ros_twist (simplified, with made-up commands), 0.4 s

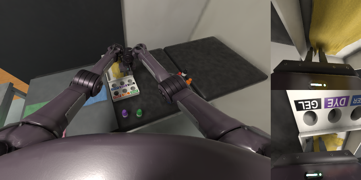R 625 78 34, 13 16 -98, -34 93 10, 19. L 804 146 32, 53 7 -84, -34 93 -13, 19. Base. Camera 126 2 617, 52 1 -85, 1 -100 0

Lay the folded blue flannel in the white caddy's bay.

right_twist: {linear: {x: 0.004, y: -0.011, z: 0.027}, angular: {x: -0.04, y: -0.10, z: 0.00}}
right_gripper: {position: 0.022}
left_twist: {linear: {x: 0.005, y: -0.014, z: 0.027}, angular: {x: 0.00, y: 0.06, z: -0.02}}
left_gripper: {position: 0.022}
cmd_vel: {linear: {x: 0.000, y: 0.000}, angular: {z: 0.000}}
